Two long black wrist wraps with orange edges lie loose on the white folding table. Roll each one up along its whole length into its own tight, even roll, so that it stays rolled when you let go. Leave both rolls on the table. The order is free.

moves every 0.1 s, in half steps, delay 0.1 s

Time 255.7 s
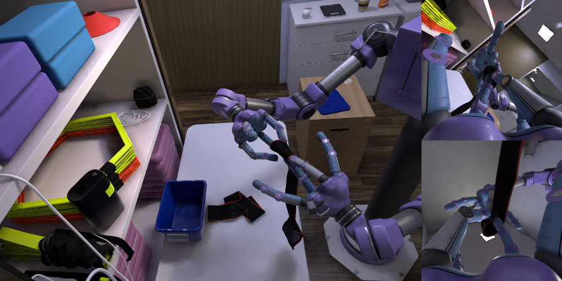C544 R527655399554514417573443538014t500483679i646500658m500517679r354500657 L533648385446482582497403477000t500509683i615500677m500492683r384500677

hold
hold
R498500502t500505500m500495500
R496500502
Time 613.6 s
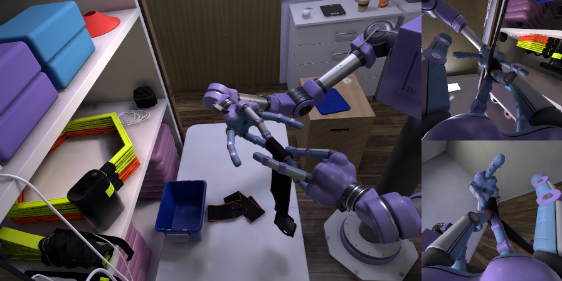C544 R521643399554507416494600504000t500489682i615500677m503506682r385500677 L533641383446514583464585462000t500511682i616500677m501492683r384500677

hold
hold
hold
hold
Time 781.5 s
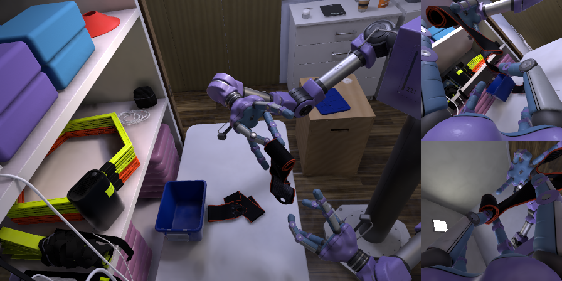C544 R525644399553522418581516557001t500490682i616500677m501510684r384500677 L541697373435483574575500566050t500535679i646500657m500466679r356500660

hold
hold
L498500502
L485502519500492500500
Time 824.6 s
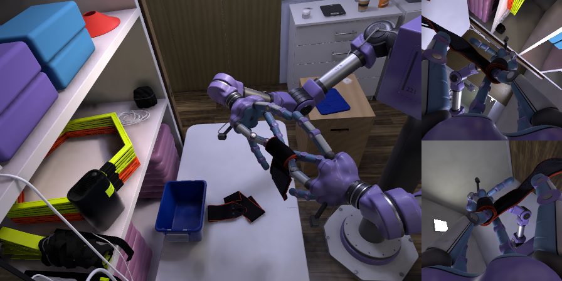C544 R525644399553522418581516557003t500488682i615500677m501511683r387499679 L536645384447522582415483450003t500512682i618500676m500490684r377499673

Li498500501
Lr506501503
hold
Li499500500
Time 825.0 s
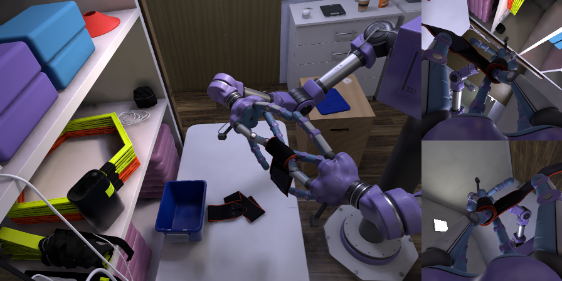C544 R525644399553522418581516557003t500488682i615500677m501511683r388499679 L536645384447522582415483450003t500513682i616500677m500490684r377499674

Lr506501503
hold
hold
hold
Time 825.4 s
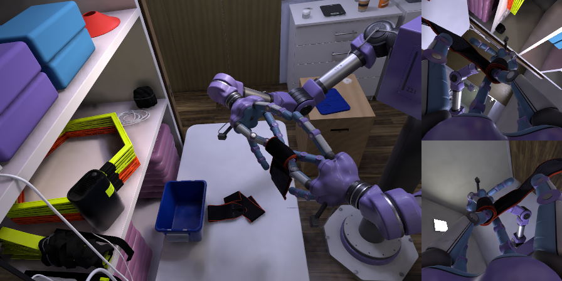C544 R525644399553522418581516557003t500488682i615500677m501511683r388499679 L536645384447522582415483450003t500513682i615500677m500490684r377499674

hold
hold
hold
hold
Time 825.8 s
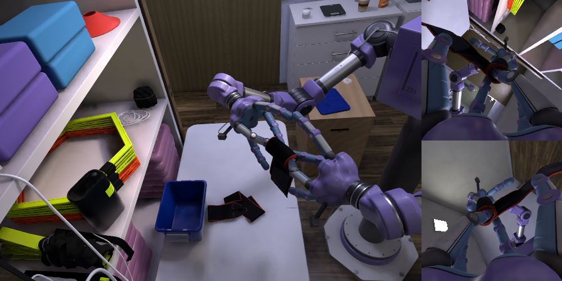C544 R525644399553522418581516557003t500488682i615500677m501511683r388499679 L536645384447522582415483450003t500513682i615500677m500490684r377499674

hold
hold
hold
hold
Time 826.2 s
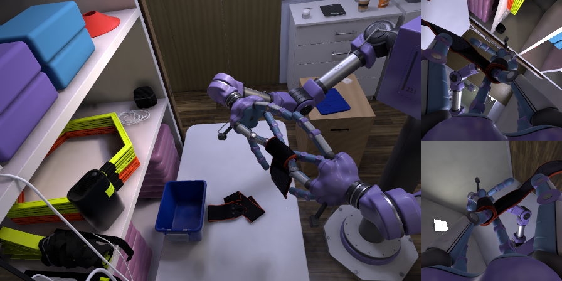C544 R525644399553522418581516557003t500488682i615500677m501511683r388499679 L536645384447522582415483450003t500513682i615500677m500490684r377499674

hold
hold
hold
hold
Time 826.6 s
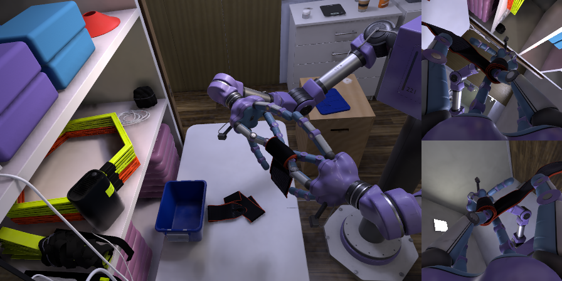C544 R525644399553522418581516557003t500488682i615500677m501511683r388499679 L536645384447522582415483450003t500513682i615500677m500490684r377499674

hold
hold
hold
hold
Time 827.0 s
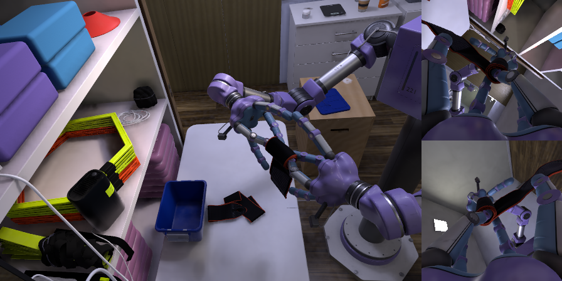C544 R525644399553522418581516557003t500488682i615500677m501511683r388499679 L536645384447522582415483450003t500513682i615500677m500490684r377499674

hold
hold
hold
hold
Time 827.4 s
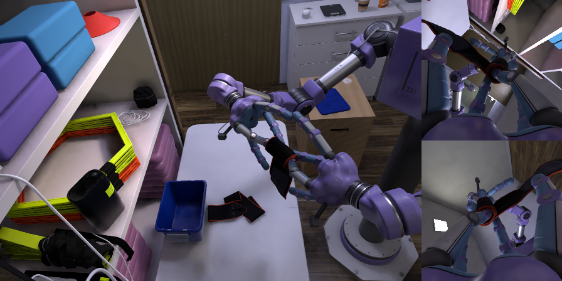C544 R525644399553522418581516557003t500488682i615500677m501511683r388499679 L536645384447522582415483450003t500513682i615500677m500490684r377499674

hold
hold
hold
hold
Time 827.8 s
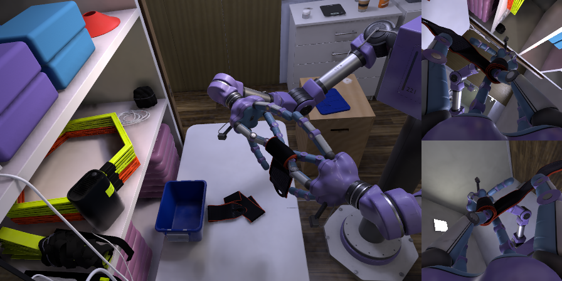C544 R525644399553522418581516557003t500488682i615500677m501511683r388499679 L536645384447522582415483450003t500513682i615500677m500490684r377499674

hold
hold
hold
hold
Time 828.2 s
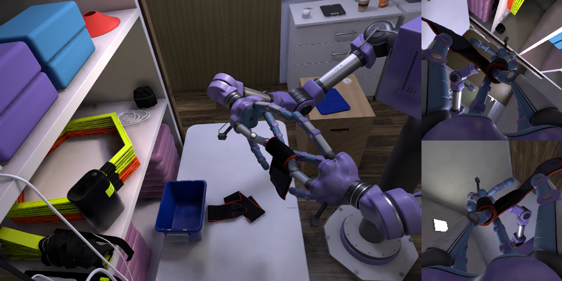C544 R525644399553522418581516557003t500488682i615500677m501511683r388499679 L536645384447522582415483450003t500513682i615500677m500490684r377499674

hold
hold
hold
hold
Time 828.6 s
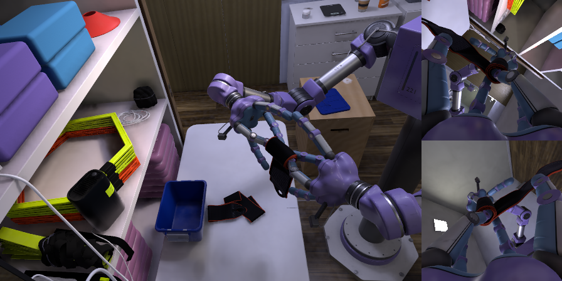C544 R525644399553522418581516557003t500488682i615500677m501511683r388499679 L536645384447522582415483450003t500513682i615500677m500490684r377499674

hold
hold
hold
hold
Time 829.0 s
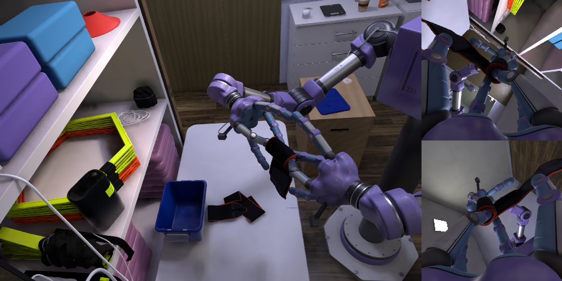C544 R525644399553522418581516557003t500488682i615500677m501511683r388499679 L536645384447522582415483450003t500513682i615500677m500490684r377499674

hold
hold
hold
hold
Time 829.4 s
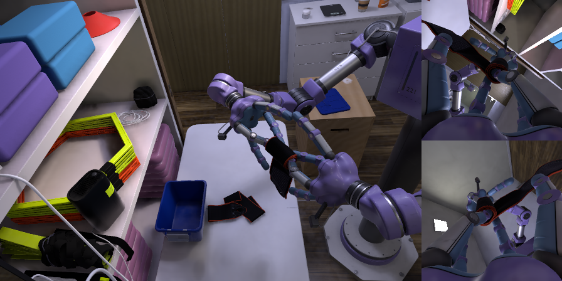C544 R525644399553522418581516557003t500488682i615500677m501511683r388499679 L536645384447522582415483450003t500513682i615500677m500490684r377499674

hold
R504496500513504483500 L500498502510494479500
R506492502525510462500 L500496502525488460500
R504486500538516443500 L498492502535484441500
